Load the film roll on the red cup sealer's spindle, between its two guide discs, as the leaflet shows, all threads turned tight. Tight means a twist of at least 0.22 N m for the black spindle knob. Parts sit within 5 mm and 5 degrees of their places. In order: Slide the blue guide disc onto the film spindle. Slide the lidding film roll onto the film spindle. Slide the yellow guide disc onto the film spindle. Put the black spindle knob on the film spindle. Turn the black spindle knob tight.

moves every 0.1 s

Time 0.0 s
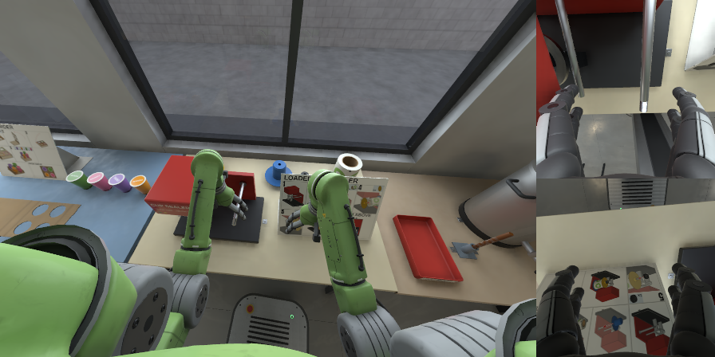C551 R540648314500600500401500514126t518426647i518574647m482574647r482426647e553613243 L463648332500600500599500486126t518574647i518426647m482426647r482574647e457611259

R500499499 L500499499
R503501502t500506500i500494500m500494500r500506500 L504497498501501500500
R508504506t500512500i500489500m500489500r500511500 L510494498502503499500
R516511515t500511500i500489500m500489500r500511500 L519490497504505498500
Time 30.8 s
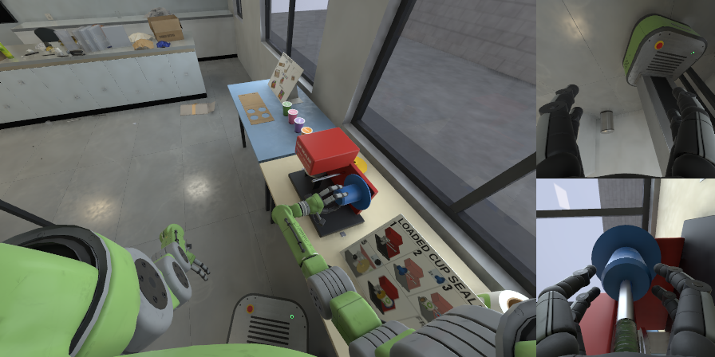C552 R577658353595500532500600500086t518449647i518550647m482550647r482450647e544631265 L412740290522582447598482513126t518574647i518426647m482426647r482574647e433634280

R471498491500500501500t500483500i500517500m500517500r500483500
R458495493499501503500t500483500i500518500m500518500r500482500
R446491497498501506500t500488500i500515499m500516499r500485499
R444482505497500509500t500493500
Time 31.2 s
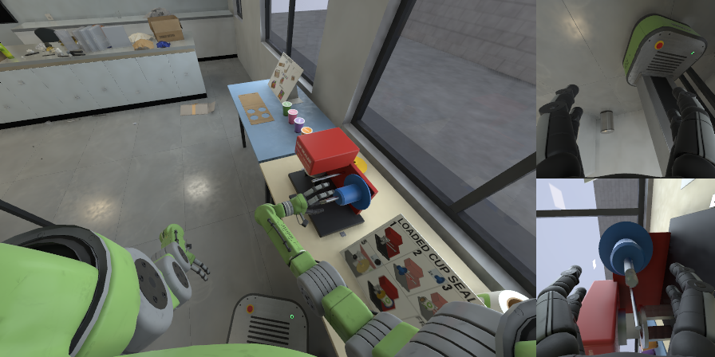C551 R558655351595505532495600498126t519429647i518572647m482572647r482428647e538629267 L412740290522582447598482513126t518574647i518426647m482426647r482574647e433634281

R450470515496500513500t500496500i500504500r500496500
R474459519494501517500
R506451516493501520500
R535453506493500521500
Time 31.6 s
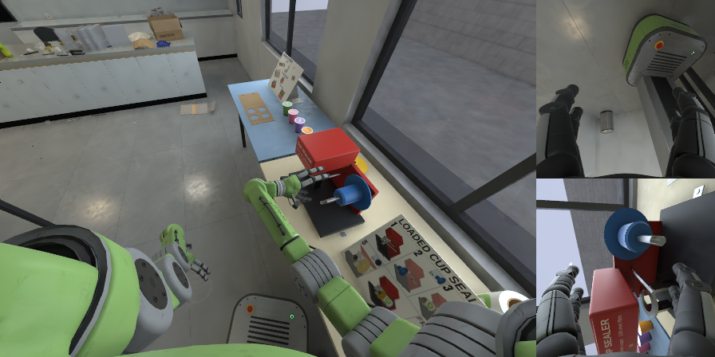C552 R552639358590531530470595490126t519426647i518575647m482575646r482426647e534620272 L413741290522582447598482513126t518574647i518426647m482426647r482574647e433634280

R552459494494500521500
R559467485494500520500
R560473480494500520500e529490486
R560478477493500520500e527488488
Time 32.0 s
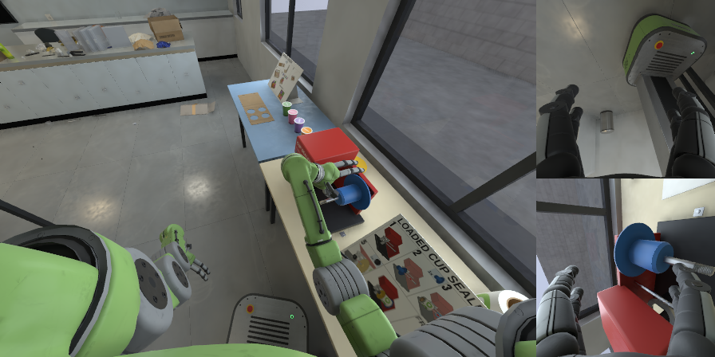C551 R575627352576560527444580481126t519426647i518574647m482575646r482426647e545618267 L412741290522582447598482513126t518574647i518426647m482426647r482574647e432635281

R559481474493501519500e526487490 Le501501500
R559485472493501519500
R560487469493501520500
R560489467493501520500
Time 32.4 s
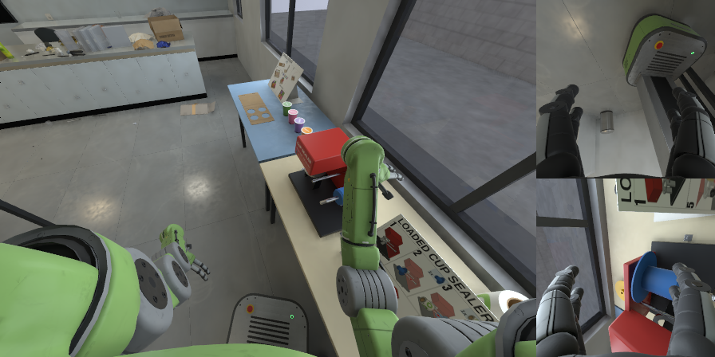C551 R599621340555581519423558474126t519426647i518574647m482575646r482426647e556612263 L412741290522582447598482513126t518574647i518426647m482426647r482574647e433635281

R559492465493501520500e529484502
R558494464493500519500e532484505
R558495464493500520500e535479504
R557497463493500519500e537473503 Le501502500
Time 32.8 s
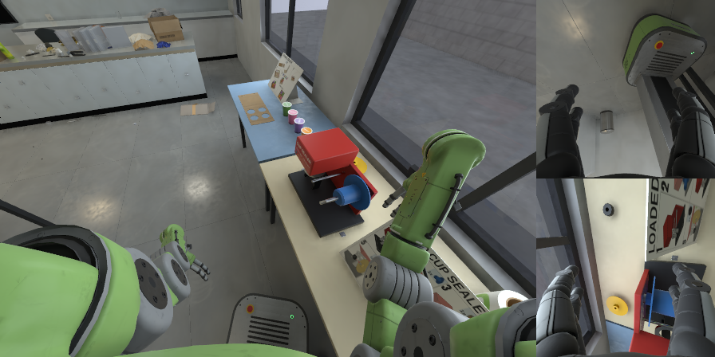C551 R622620326529595510410531470126t519426647i518574647m482575646r482426647e569605264 L412741290522582447598482513126t518574647i518426647m482426647r482574647e432635281

R557499461493500519500
R556502459494501517500
R554503459495501515500
R552506458496500511500
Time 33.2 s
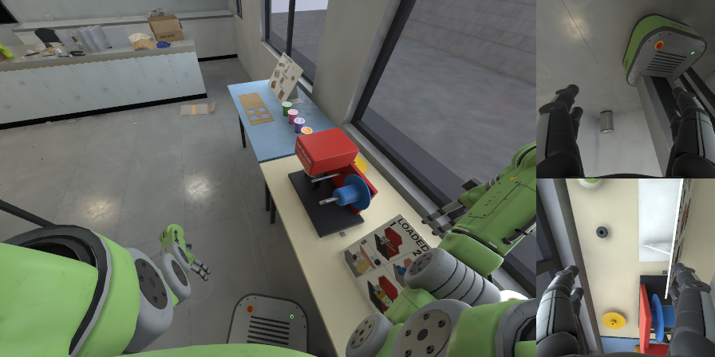C551 R645621309504600502405505469126t519426647i518574647m482575646r482426647e585591264 L412741290522582447598482513126t518574647i518426647m482426647r482574647e432635280

R551507457497500507500
R550510456
R548512456499500500500e528499488
R547514456e526500487
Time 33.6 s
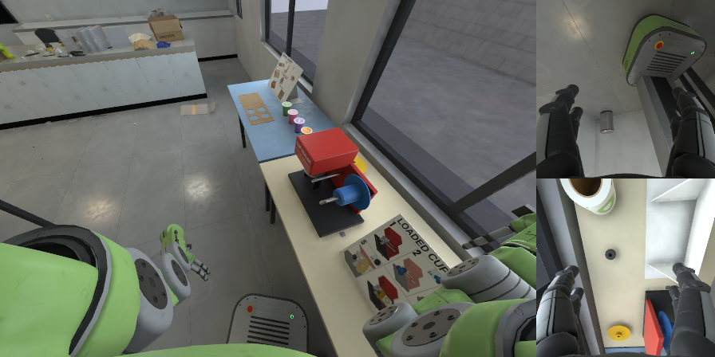C551 R665625291499600500405499468126t519426647i518574647m482575646r482426647e599587260 L412741290522582447598482513126t518574647i518426647m482426647r482574647e432635281

R546516456e527503487
R546520455
R544524456
R542528457
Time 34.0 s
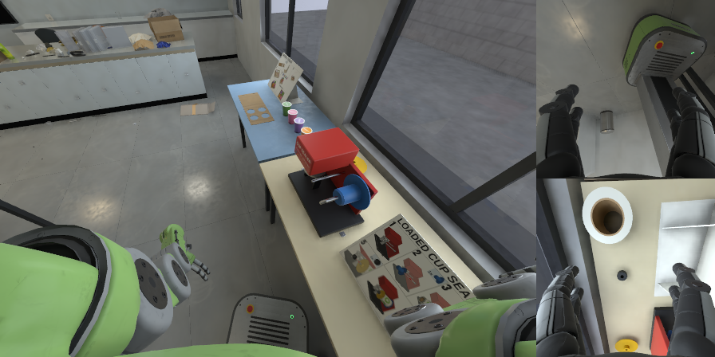C551 R684633273499600500405499468126t519426647i518574647m482575646r482426647e611588254 L412740290522582447598482513126t518574647i518426647m482426647r482574647e432635281

R540532458
R535537461
R530543465
R521545475
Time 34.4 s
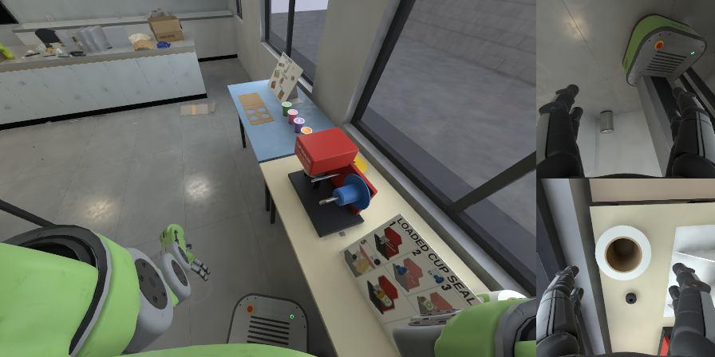C551 R698649258498600500405499469126t519426647i518574647m482575646r482426647e622591247 L411740290522582447598482513126t518574647i518426647m482426647r482574647e432635281

R512542486
R504534495
R500523499
R499512500
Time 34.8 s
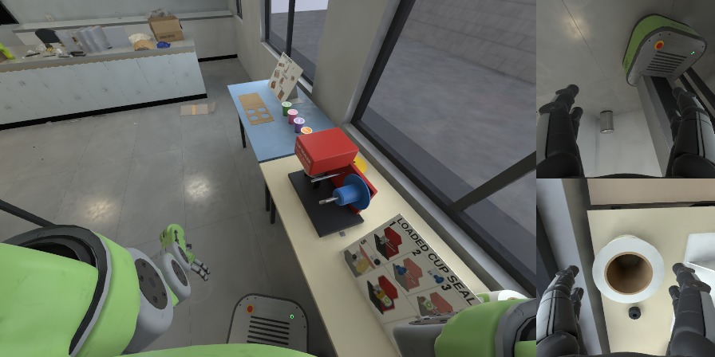C551 R700661255499600500405499469126t519426647i518574647m482575646r482426647e624596245 L411740290522582447598482513126t518574647i518426647m482426647r482574647e432635281

R499505500
R499501500
hold
hold
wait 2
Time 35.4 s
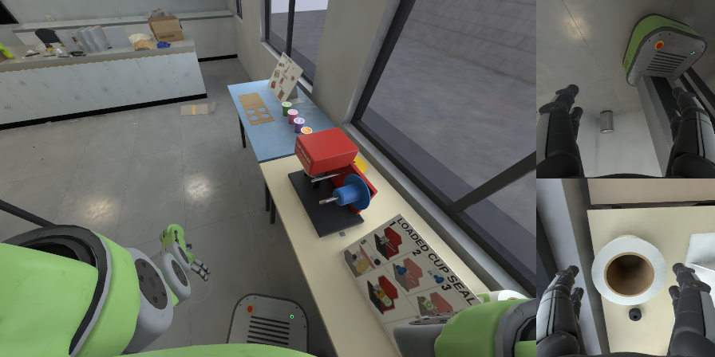C551 R701662256500600500405500468126t519426647i518574647m482575646r482426647e624597246 L411740290522582447598482513126t518574647i518426647m482426647r482574647e432635281

R497499500
R496499500
hold
hold
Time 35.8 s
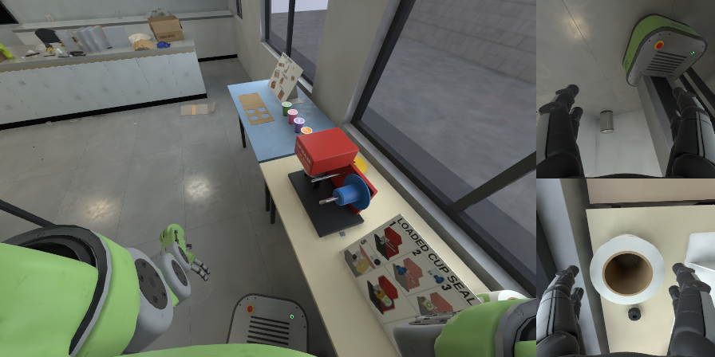C551 R700662256500600500405500468126t519426647i518574647m482575646r482426647e623598246 L412740290522582447598482513126t518574647i518426647m482426647r482574647e432635281

hold
R497503500
R495507500
R495511499
R498512499
